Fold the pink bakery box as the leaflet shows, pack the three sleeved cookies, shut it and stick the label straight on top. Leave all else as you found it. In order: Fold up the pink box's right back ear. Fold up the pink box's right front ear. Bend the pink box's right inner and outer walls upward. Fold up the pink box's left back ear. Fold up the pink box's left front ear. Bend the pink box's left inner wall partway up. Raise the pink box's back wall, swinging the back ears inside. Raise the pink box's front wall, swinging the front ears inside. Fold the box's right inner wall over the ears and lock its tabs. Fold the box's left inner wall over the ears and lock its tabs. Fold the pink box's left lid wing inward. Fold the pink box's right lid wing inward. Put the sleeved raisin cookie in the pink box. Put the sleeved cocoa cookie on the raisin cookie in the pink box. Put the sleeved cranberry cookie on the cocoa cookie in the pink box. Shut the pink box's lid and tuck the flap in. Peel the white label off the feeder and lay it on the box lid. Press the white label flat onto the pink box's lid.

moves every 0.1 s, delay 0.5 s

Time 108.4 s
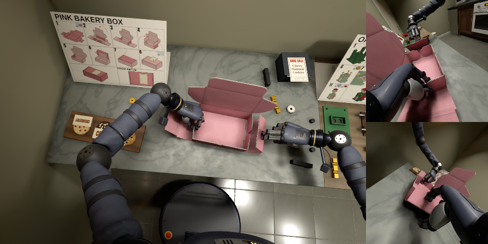C575 R586717294451586511416450520055t515512624i523581625m506582626r490540566l479539560e649675213 L512724307513594469401515505000t515461624i523449625m501449625r490457556l479458551e437664267

R483504506503499514500
R484504506503499513500t500496500i500503500m500503500
R485504505500499504500m500504500
R487504504498500493500
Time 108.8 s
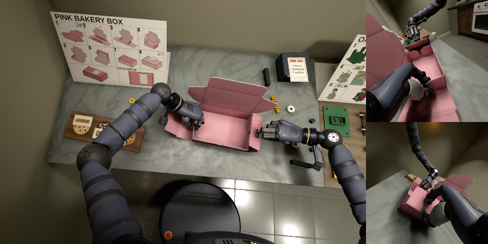C575 R578714296440579513422439516026t516531622i523572625m506572624r490540564l479539558e644679215 L512724307513594469401515505000t516461624i523448625m507448625r490457556l479458551e437664267

R489503504498500488500m500502500
R490504504497500487500t500501500e511490508
R491504504497500485500t500507500i499497500m500497500l500500499
R494505503496500483500t501515498i499493499m500493499r500500498l500500498
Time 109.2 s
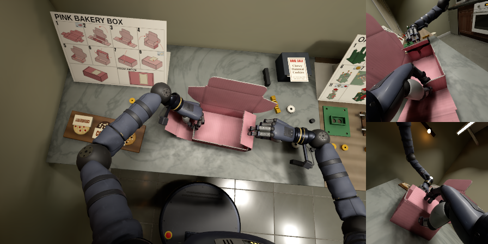C575 R570714298426565515436424512048t515516624i524579626m506578625r490540566l479539560e635686217 L512724307513594469401515505000t515461624i523448625m507448625r490457556l478458551e437664267

R495505502496500483500t501518497i499491499m500491498r500500497l501500497
R495505502496500483500t501509499i500497500m500495499
R495505503497500484500t500505500r500500497l500500498
R495506503497500486500t500503500r500501498
